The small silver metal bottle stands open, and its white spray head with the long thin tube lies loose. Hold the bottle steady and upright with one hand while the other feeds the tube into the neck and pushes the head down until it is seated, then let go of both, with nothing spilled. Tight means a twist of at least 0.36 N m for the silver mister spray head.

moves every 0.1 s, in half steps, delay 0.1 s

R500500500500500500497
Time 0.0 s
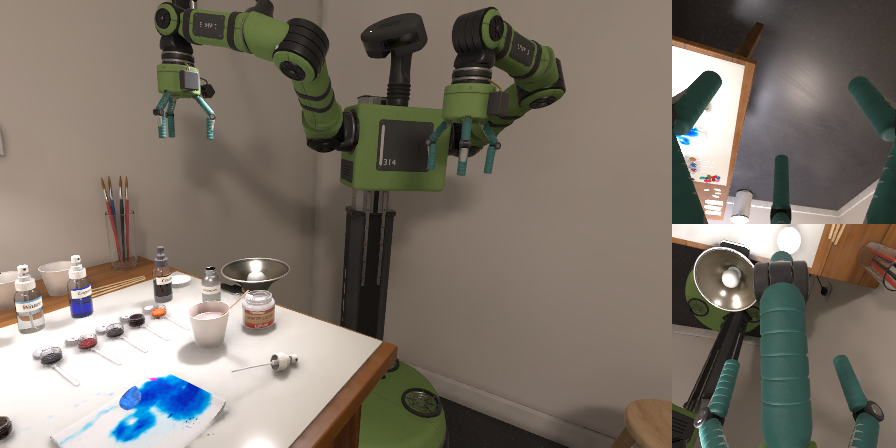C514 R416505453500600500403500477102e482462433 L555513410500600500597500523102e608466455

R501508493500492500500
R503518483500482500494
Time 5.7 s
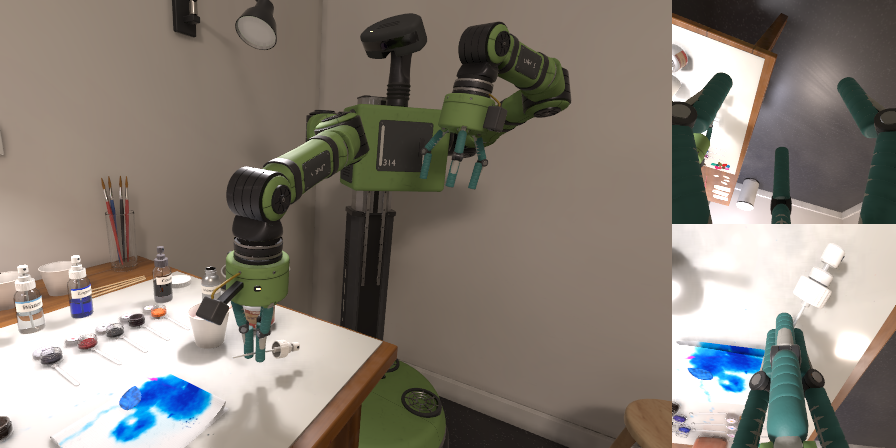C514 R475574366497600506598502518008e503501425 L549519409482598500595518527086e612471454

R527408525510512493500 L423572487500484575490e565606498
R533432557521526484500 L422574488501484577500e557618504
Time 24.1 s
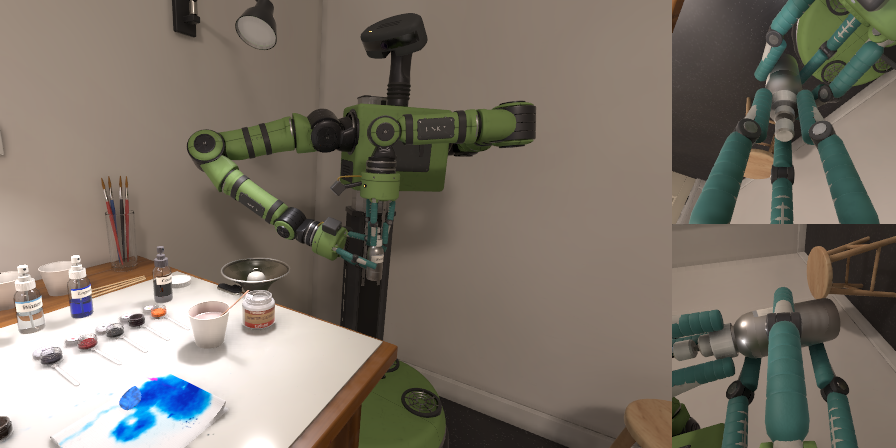C514 R526567444589525462460584463050e421512483 L525553443501600500442501581025e594489448

hold
hold
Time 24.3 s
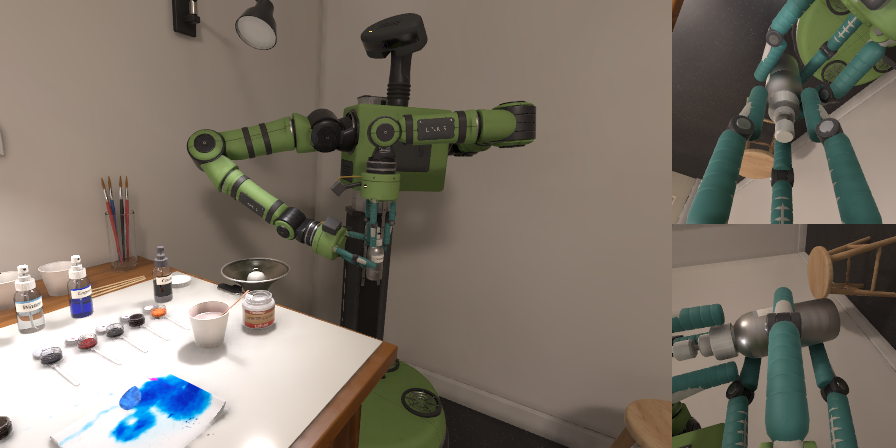C514 R526567444589525462461584463050e421512483 L525554443501600500442501581032e594489448

L500498500500492500500
L500496500500478500500
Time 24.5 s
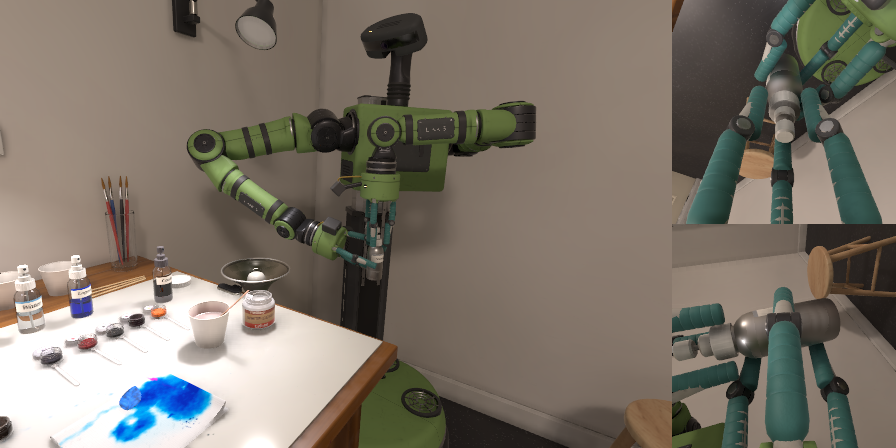C514 R526567444589525462461584463050e421512483 L525554443501600500442501581032e594489448

L500496500499452498500e496486502
L500496500497426499500
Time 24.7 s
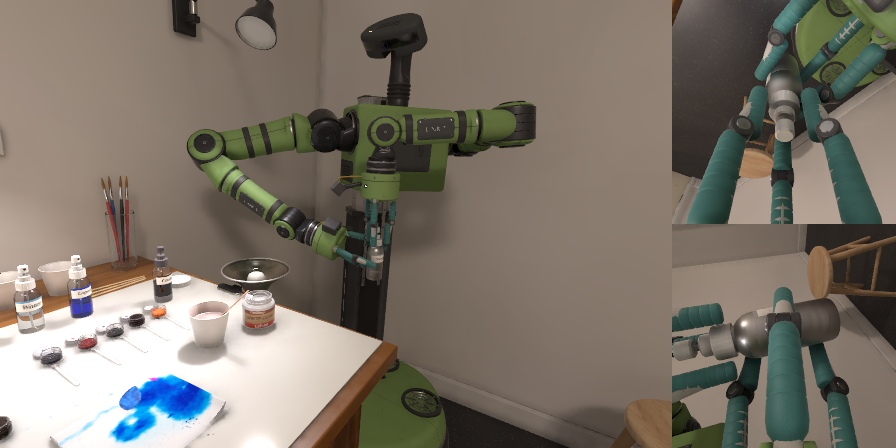C514 R526567444589525462461584463050e421512483 L525553443501600500439501579032e594489448

L500498500498406501500
L500500500498398501500
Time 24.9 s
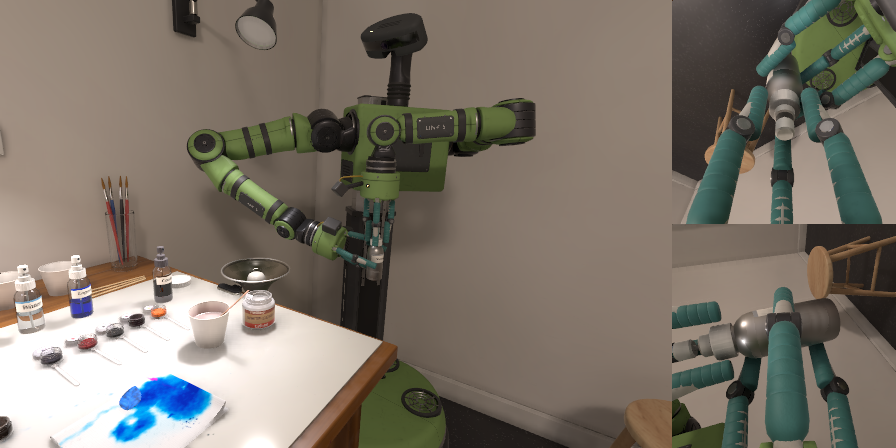C514 R526567444589525462461584463050e421512483 L525553443502600500423502563032e594487448

L500500500498396501500
L500500500498396501500e498492501
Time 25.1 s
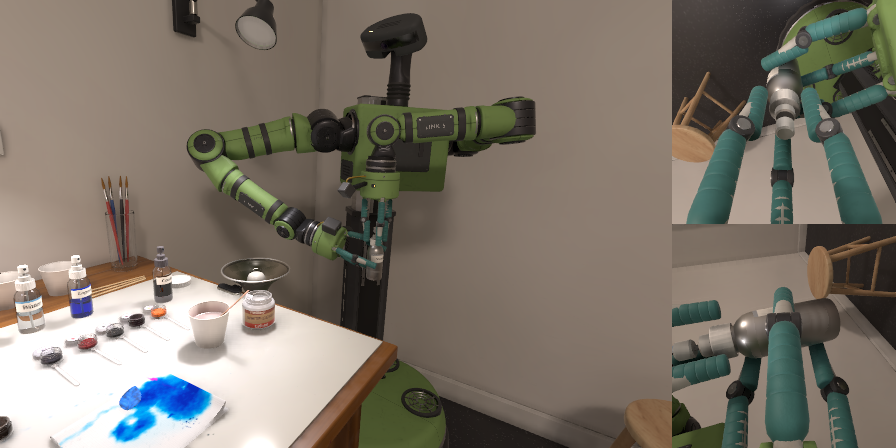C514 R526567444589525462461584463050e421512483 L525553443502600499407502536032e594487448

L500500500498404501500
L500500500500420500500
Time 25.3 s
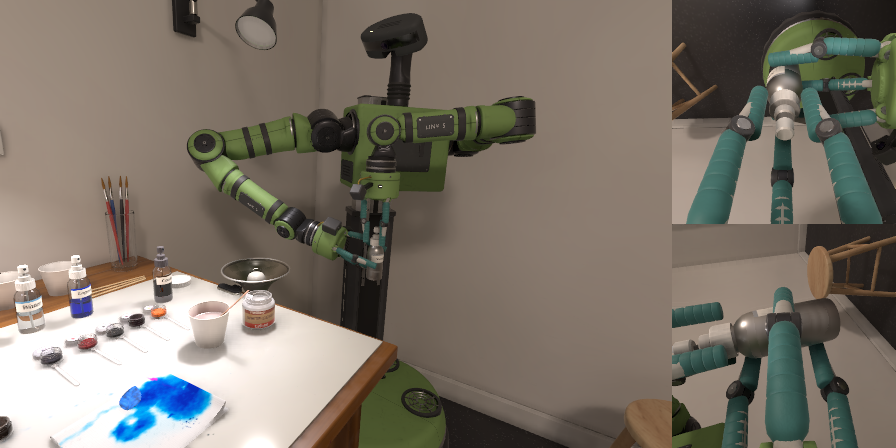C514 R526567444589525462461584463050e421512483 L525553442502600499401502512032e594487448

L500500500500446500500
L500500500500472500500
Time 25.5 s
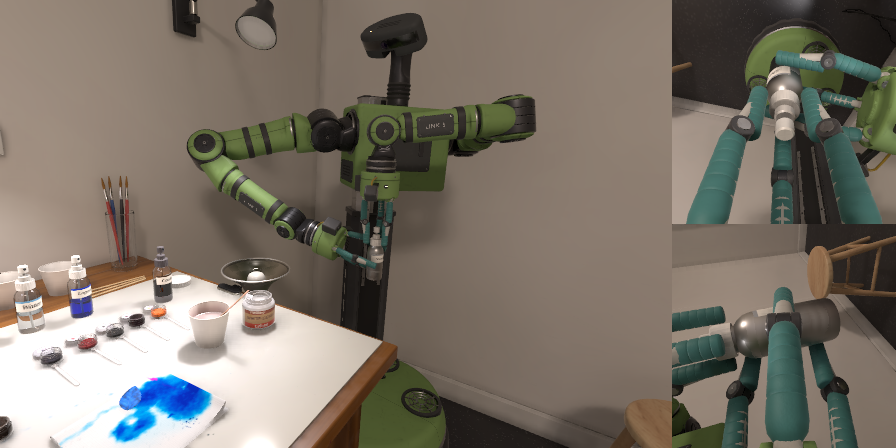C514 R526567444589525462461584463050e421512483 L525553443502600500403501477032e594486449

hold
hold
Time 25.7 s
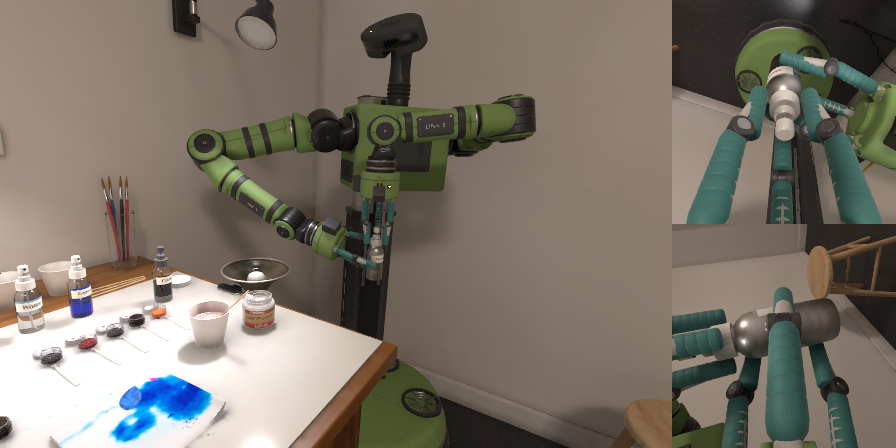C514 R526567444589525462461584463050e421512483 L525553442502600500406501466032e594486449

L500500500500500500467
hold
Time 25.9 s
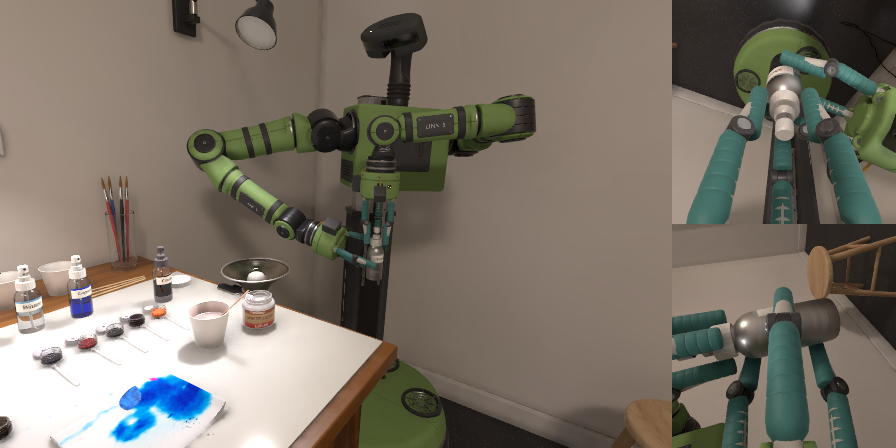C514 R526567444589525462461584463050e421512483 L525553443502600500406501465032e594486449

hold
hold
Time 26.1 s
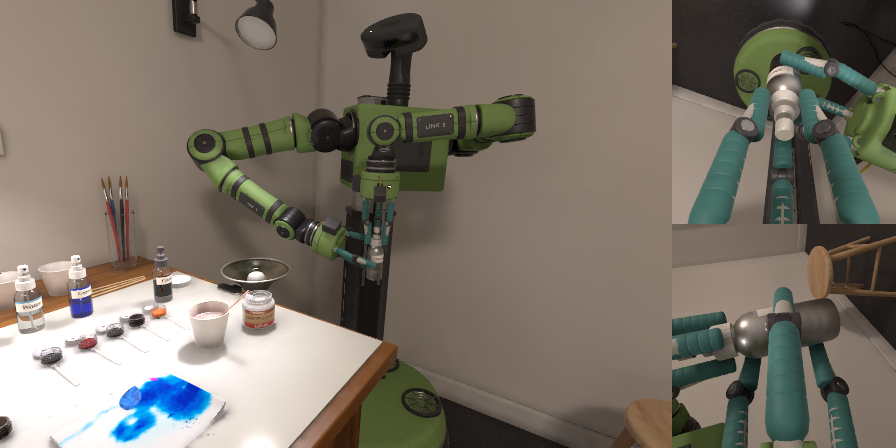C514 R526567444589525462461584463050e421512483 L525553443502600500406501465025e594486449

L500500500500514500500e498494501
L500500500500538500500
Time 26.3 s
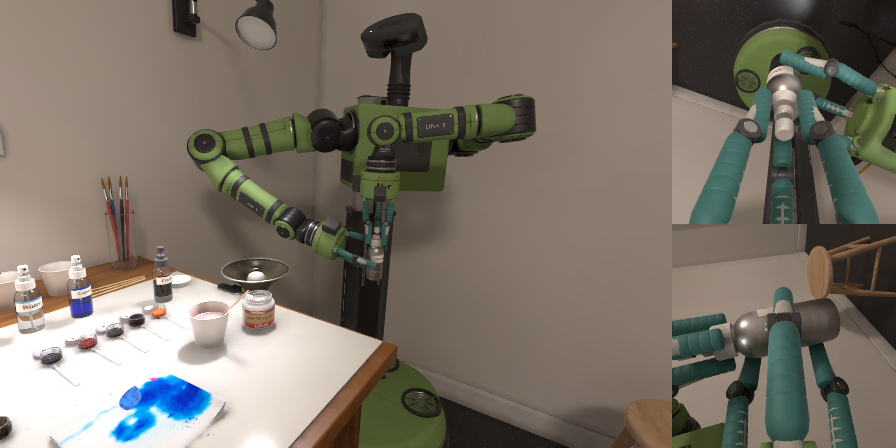C514 R526567444589525462461584463050e421512483 L525553442502600500406501465025e594486449

L500500500500568500500
L500500500502596499500
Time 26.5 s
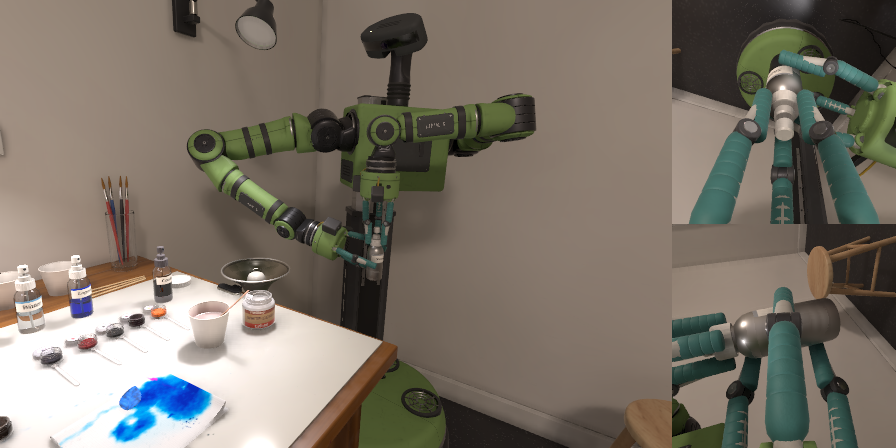C514 R526567444589525462461584463050e421512483 L525553442502600500404501473025e593485449

L500500500502604499500
L500500500502600499500e502508499
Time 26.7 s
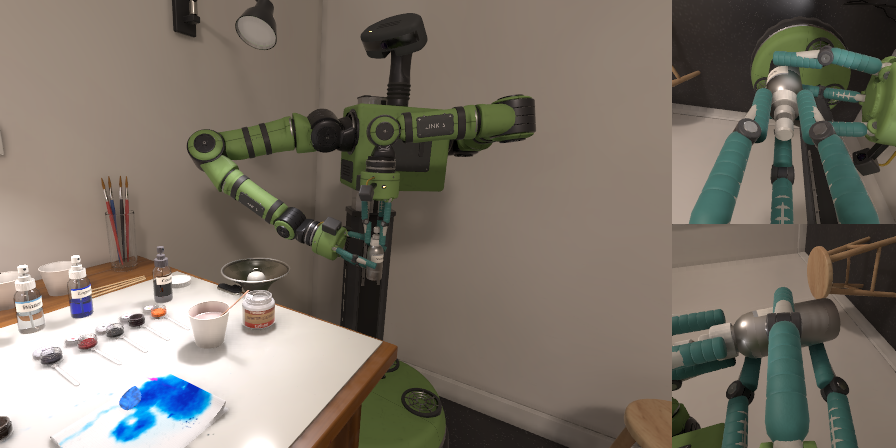C514 R526567444589525462461584463050e421512483 L525553443502600499400502492024e594486448

L500500500502584499500
L500500500502570499500
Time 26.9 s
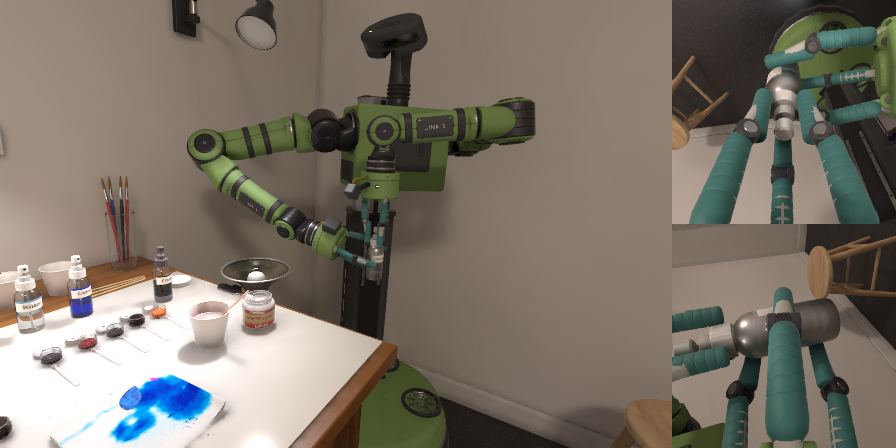C514 R526567444589525462461584463050e421512483 L525553442502600499405502532024e594487448

L501500502502560499500
L503500501502552499500
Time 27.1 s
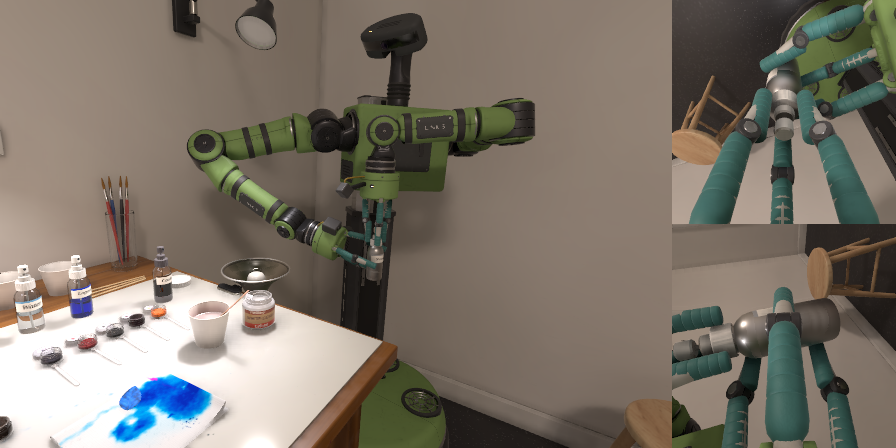C514 R526567444589525461460584463050e421513483 L525553442502600499415502552024e594488448

L503500501502540499500e503494501
L503500501502526499500
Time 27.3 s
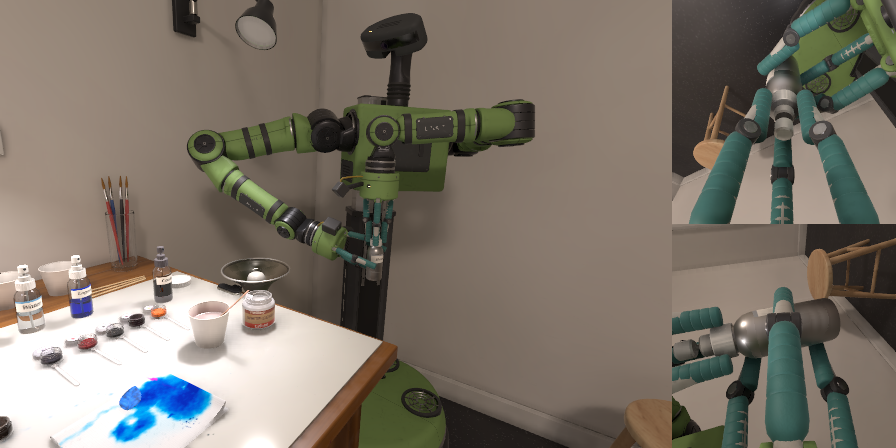C514 R526567444588525460460584464050e421513484 L525553442502600499424502565024e594488448

L503498501500518500500
L503498501500514500500
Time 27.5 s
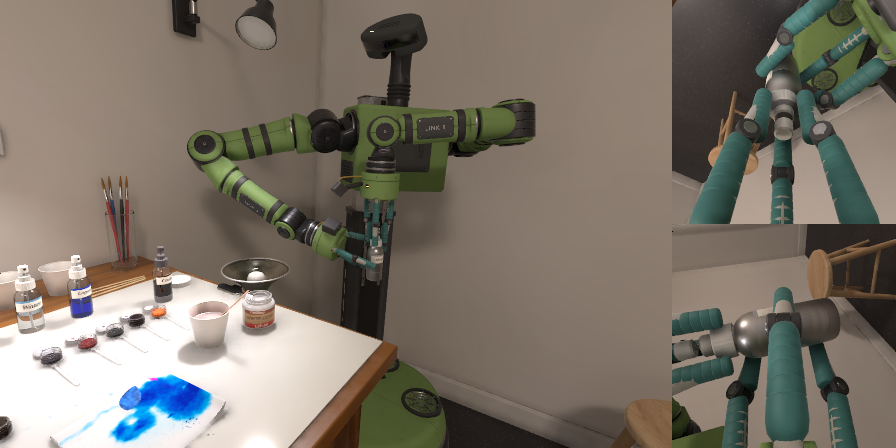C514 R526567444588525460460584464050e421513484 L525553442501600500430501571024e594488448

L503498501500512500500
L503498501501510497500
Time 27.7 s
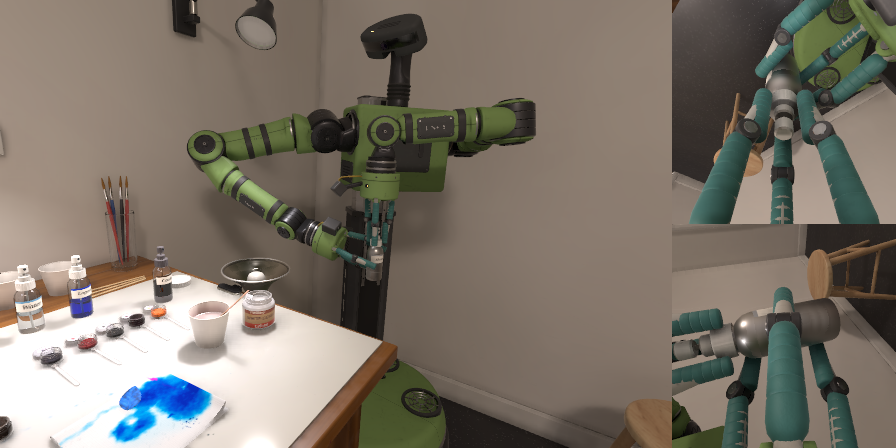C514 R526567444588525460460584464050e421513484 L525553442501600499432501573024e594488448

L501498502501510497500
hold
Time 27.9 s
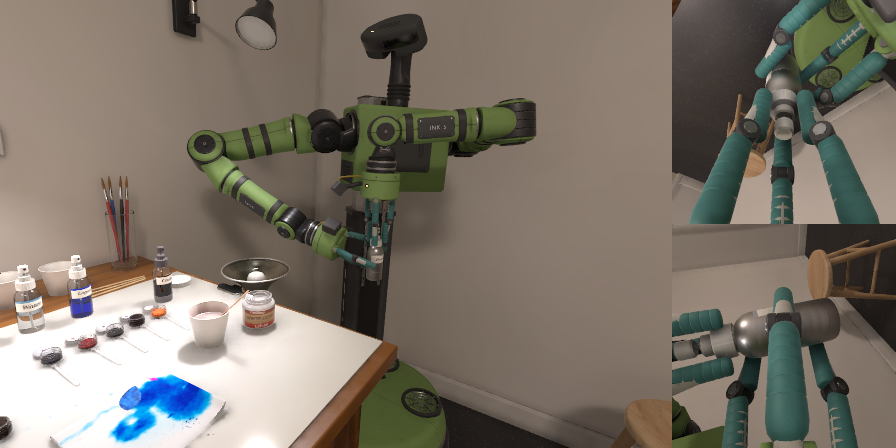C514 R526567444588525460460584464050e421513484 L525553442501600500434501575024e594488448

hold
L503500501500504500500
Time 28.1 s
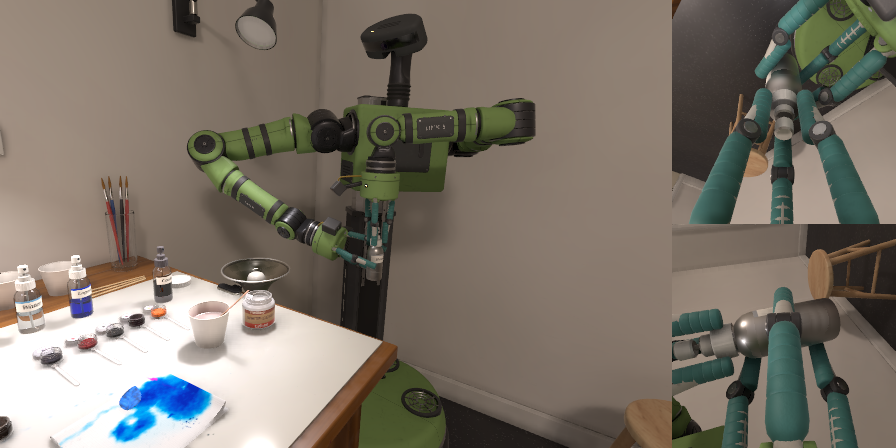C514 R526567444588525460460584464050e421513484 L525553442501600500435501576024e594488448

hold
hold
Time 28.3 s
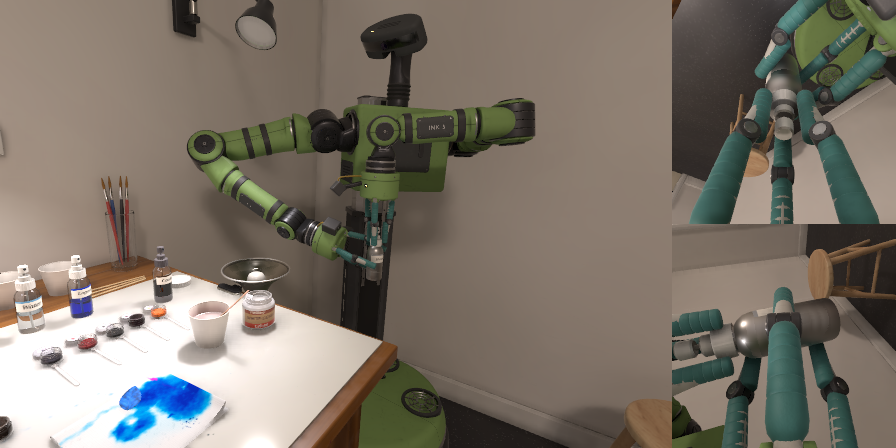C514 R526567444588525460460584464050e421513483 L525553442501600500435501576024e594488448

L503498501499504498515
hold
